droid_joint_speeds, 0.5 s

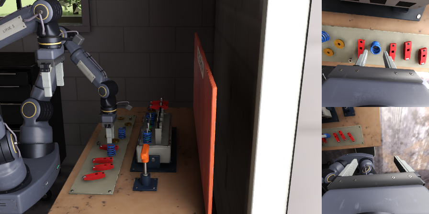R joints -114 15 -117 71 -8 114 -7, 309 -275 437, 0 0 -100, 0 -100 0, 110. L joints -13 21 -1 116 -25 50 29, 389 168 82, 0 0 -100, -1 -100 0, 47. Torso joints 587. Base. Camera 672 -1368 738, -4 95 -32, 100 4 -1

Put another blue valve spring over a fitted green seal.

[-0.01, 0.00, -0.01, 0.00, 0.00, 0.00, 0.00, 0.00, 0.03, 0.16, -0.05, 0.07, -0.08, -0.23, 0.05, 0.57, 0.000, 0.000, 0.000, 0.000]
